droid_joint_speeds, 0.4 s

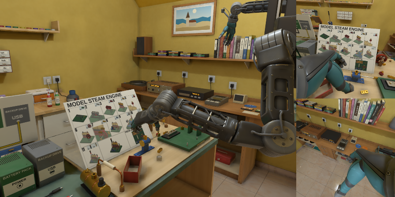R joints 2 135 11 104 -66 78 -61, 492 -417 559, 36 33 -87, 4 -94 -34, 96, tips 15 -12 123, 21 106 124, 4 106 125, -13 107 122. L joints -21 28 35 112 63 -65 16, 431 464 166, 22 -54 -81, -92 -39 1, 66, tips 15 -6 124, 21 -87 126, 4 -88 125, -13 -88 121. Torso joints 595. Base. Camera -122 1103 503, 64 -73 -24, -75 -66 1

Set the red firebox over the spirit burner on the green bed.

[0.00, 0.00, 0.00, 0.00, 0.00, 0.00, 0.00, 0.00, 0.000, 0.000, 0.000, 0.000, 0.000, 0.000, 0.000, 0.000, 0.000, 0.000, 0.000, 0.000, -0.04, 0.06, 0.36, -0.27, 0.08, 0.02, -0.07, 0.31, 0.000, 0.000, 0.000, 0.000, 0.000, 0.000, 0.000, 0.000, 0.000, 0.000, 0.000, 0.000, 0.000, 0.000, 0.000, 0.000]
